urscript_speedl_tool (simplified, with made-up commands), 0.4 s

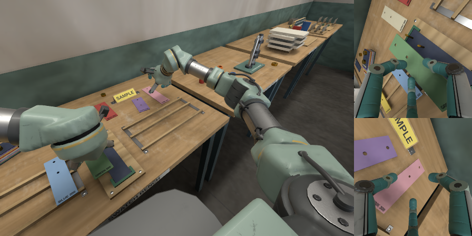R -113 393 694, -45 74 50, 39 -34 86, 72, tips 0 -44 147, 38 22 147, -38 22 147. L -263 372 279, -41 79 45, 89 27 36, 42, tips 0 31 146, 20 -11 143, -27 -20 147. Base. Camera 464, 0 67 74, 100 0 0

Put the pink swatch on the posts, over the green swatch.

right: speedl(in_tool([-0.012, -0.004, 0.018, 0.00, 0.00, 0.00]), a=5)
right: rq_move(125)
right: set_thumb([0.000, 0.000, 0.000])
right: set_index([0.000, 0.000, 0.000])
right: set_middle([0.000, 0.000, 0.000])
left: speedl(in_tool([0.024, 0.070, 0.013, 0.02, 0.01, 0.01]), a=5)
left: rq_move(206)
left: set_thumb([0.000, 0.000, 0.000])
left: set_index([0.000, 0.000, 0.000])
left: set_middle([0.000, 0.000, 0.000])
set_base([0.000, 0.000, 0.000])
